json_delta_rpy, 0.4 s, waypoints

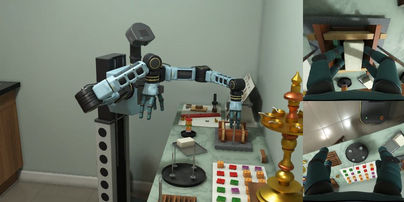R 319 -328 294, 0 0 -100, 0 100 0, 112, tips 19 -66 131, 19 66 131, -19 66 131, -19 -66 131. L 564 194 103, 3 -10 -99, 29 -95 11, 42, tips 19 30 131, 19 -29 131, -19 -30 131, -19 29 131. Base. Camera 969 -1607 776, -43 85 -29, 89 45 0

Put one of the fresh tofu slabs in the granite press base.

{"right": {"position": {"x": -0.1, "y": -0.5, "z": -0.2}, "rotation": {"roll": 0.0, "pitch": -0.1, "yaw": 0.0}}, "left": {"position": {"x": -0.3, "y": 2.3, "z": -15.7}, "rotation": {"roll": -3.7, "pitch": -1.1, "yaw": 0.0}, "grip": 0.25, "thumb": {"thumb_x": 0.0, "thumb_y": -1.7, "thumb_z": -0.5}, "index": {"index_x": 0.0, "index_y": 4.8, "index_z": -0.7}, "middle": {"middle_x": 0.0, "middle_y": 3.4, "middle_z": -0.6}, "ring": {"ring_x": 0.0, "ring_y": -4.2, "ring_z": -0.7}}, "base": {"forward": 0.1, "left": -0.3, "turn_left": 0.0}}
